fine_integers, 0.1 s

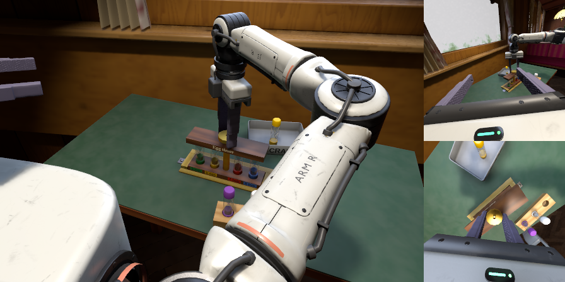R 552 -198 126, 0 0 -100, -86 -51 0, 45. L 423 177 313, 65 -75 -13, -75 -66 2, 128. Base. Camera -40 -273 563, 78 15 -60, 19 -98 0
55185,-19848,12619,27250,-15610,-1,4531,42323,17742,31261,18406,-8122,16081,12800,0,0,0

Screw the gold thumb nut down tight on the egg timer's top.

55174,-19866,12635,22853,-21540,-5,3281,42320,17743,31267,18407,-8124,16083,12800,-14,-1,-1
